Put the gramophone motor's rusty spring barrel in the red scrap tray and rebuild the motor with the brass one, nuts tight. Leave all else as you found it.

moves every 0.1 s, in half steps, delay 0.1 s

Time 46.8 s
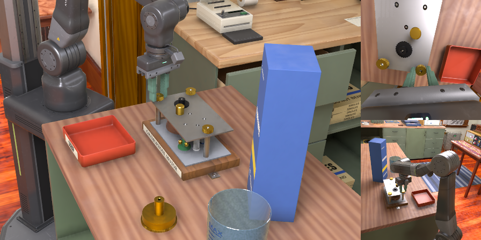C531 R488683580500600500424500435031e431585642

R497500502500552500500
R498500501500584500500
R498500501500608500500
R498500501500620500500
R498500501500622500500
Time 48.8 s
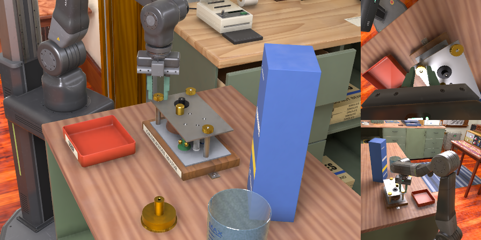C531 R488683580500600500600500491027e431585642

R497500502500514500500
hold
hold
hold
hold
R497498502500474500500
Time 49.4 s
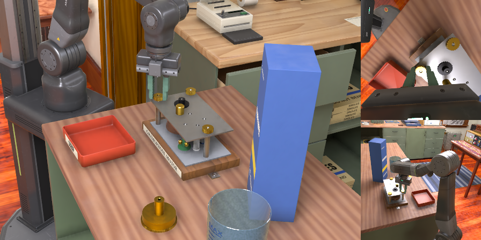C531 R488683580500600500598500480027e431585642

R497498502500444500500
R497498502500412500500
R497498502500390500500
R497498502500380500500
R498498501500378500500
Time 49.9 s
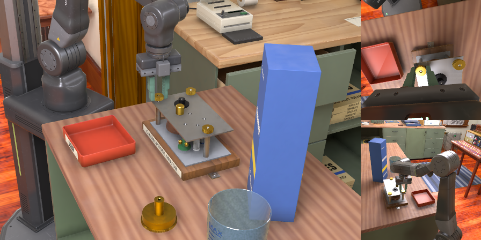C531 R488683580500600500588500547027e431585642

R498498501500378500500
R498496501500378500500
R498496501500378500500
R497496502500378500500
R497496502500378500500
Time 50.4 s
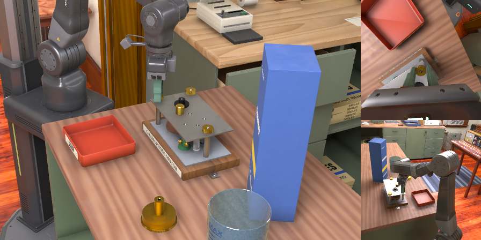C531 R488683580500600500496500600027e431585642

R497496502500376500500
R497496502500376500500
R498494504500378500500
R498494504500378500500
R498494504500378500500
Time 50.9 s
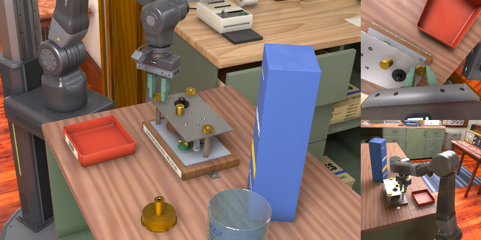C531 R488683580500600500408500539027e431585642

R497494502500378500500
R497494502500382500500
R497494502500402500500
R497494502500428500500
R497494502500462500500
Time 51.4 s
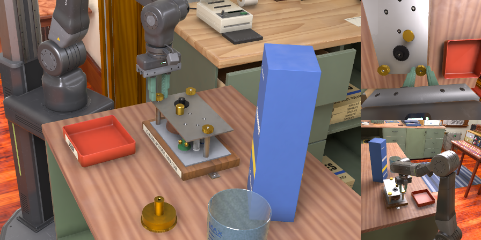C531 R488683580500600500417500444027e431585642

R497494502500486500500
hold
hold
R497496502500502500510
R497498502500506500500
R497500502502526499500
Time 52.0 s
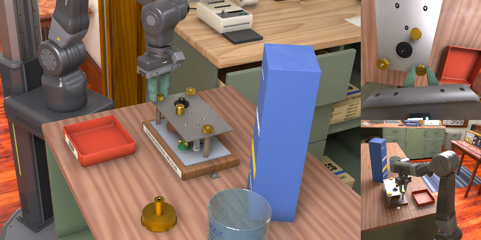C531 R488683580500600500424500435027e431585642

R497500502502552499500
R498500501500584500500
R498498501500610500500
R500498503500620500500
R498498501500622500500
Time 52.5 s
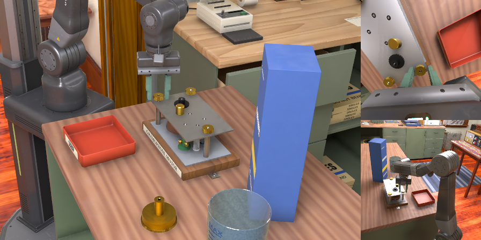C531 R488683580501600500400501498037e431585642

R498500501500622500500
R498500501500622500500
R498498501500622500500
R498498501500622500500
R498498501500622500500
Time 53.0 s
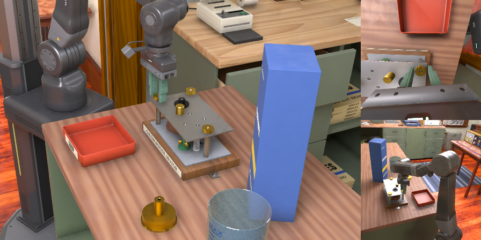C531 R488683580500600500455500589037e431585642

R498500501500622500500
R498500501502622499500
R498500501502622499500
R498498501500624500500
R500498503500624500500
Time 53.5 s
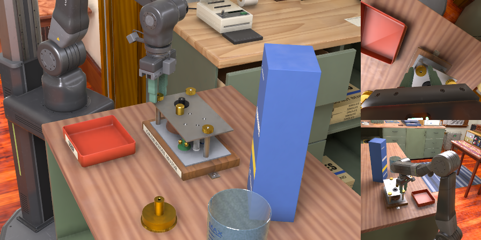C531 R488683580501600500561500579037e431585642

R500498503500622500500
R498500501502618499463
R498500501502596499500
R498498501500570500500
R498498501500538500500
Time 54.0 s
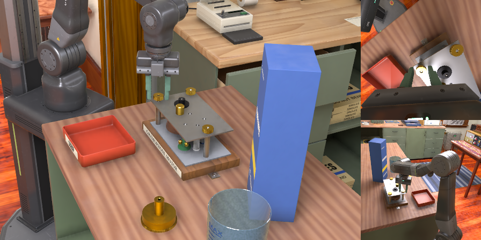C531 R488683580501600500600499492036e431585642

R497498500500514500500
hold
hold
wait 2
R496498501500474500500
R496498501500446500500
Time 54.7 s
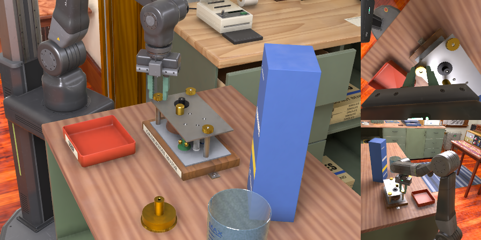C531 R488683580501600500598499480027e431585642

R497498500498414501500
R497498500498390501500
R497496500500378500500
R497496500500378500500
R498498501500378500500
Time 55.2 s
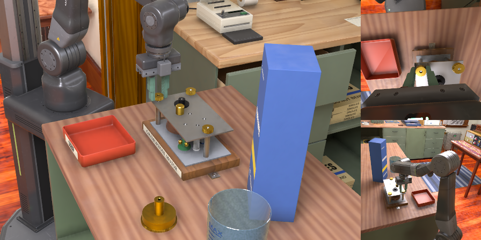C531 R488683580500600500582499557027e431585642

R498498501497378500500
R498498501497378500500
R498498501500378500500
R498498501500376500500
R498498501500376500500
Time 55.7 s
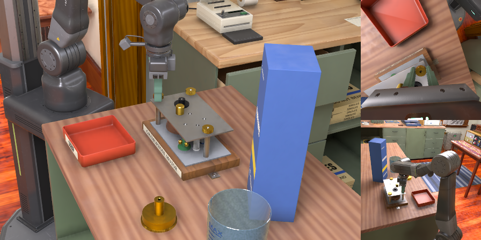C531 R488682580500600500485500599027e431585642

R500496503500378500500
R500498503500378500500
R500498503499378498500
R498498504499378498500
R497496502500378500500
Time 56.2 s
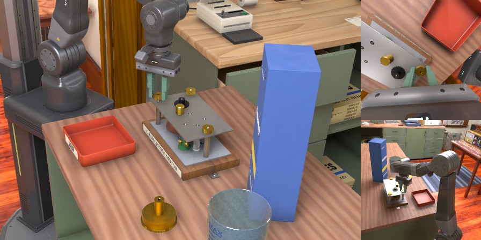C531 R488682580500600500404500529027e431585642

R498498504500382500500
R498498504500402500500
R497498502500430500500
R497498502500462500500
hold
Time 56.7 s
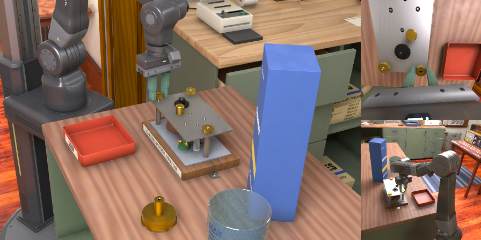C531 R488682580501600500420500440027e430585642

hold
R497498502501500502500
hold
hold
R495486504500518500500
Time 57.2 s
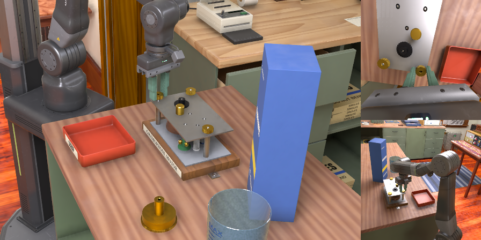C531 R488682580500600500424500434027e431585642

R494474505500538500500
R483472510500566500500
R472480516500592500500
R457490522500604500500
R444496526501606502500
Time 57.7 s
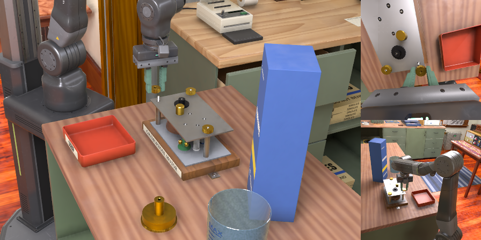C531 R485677582501600500403500474027e427584645

R440498529500606500500
R441502528500608500500
R447512526500608500500
R454528521501608502500
R466556518501608502500
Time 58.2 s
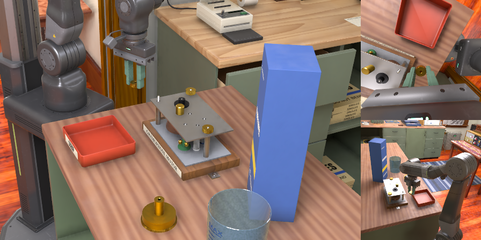C531 R470678589501600500425501566027e415582653

R475580513500608500500
R484592509500608500500
R491592504500606500500
R496582501500594500500
R498566501500578500500
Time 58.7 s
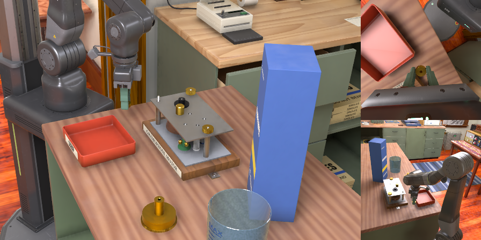C531 R464699592500600500514500599027e420582649

R498544501500550500500
R498526501499524498510
R498512501
hold
hold
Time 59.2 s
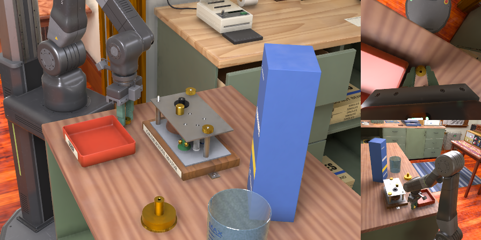C531 R464710592500600500552500585027e427584644

hold
hold
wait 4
R501500502
R503500500
hold
